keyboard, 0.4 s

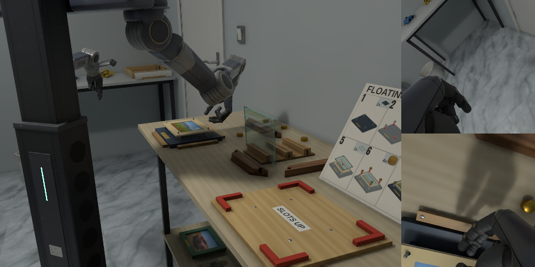R 18 388 1564, -84 54 5, 54 84 -3, 15, tips 15 32 124, 24 61 125, 7 63 126, -10 41 65, -22 39 59. L -522 350 1929, 0 100 0, 17 0 -99, 25, tips 15 -19 125, 15 -75 126, 6 -43 74, -10 -40 66, -22 -39 60. Base. Camera 463, -1 28 96, 100 5 0

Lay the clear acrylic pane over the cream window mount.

R> d3 r15 s1 l1 z5 thumb 0 -4 0 index 1 5 0 middle 0 5 0 ring 0 -1 0 L> x1
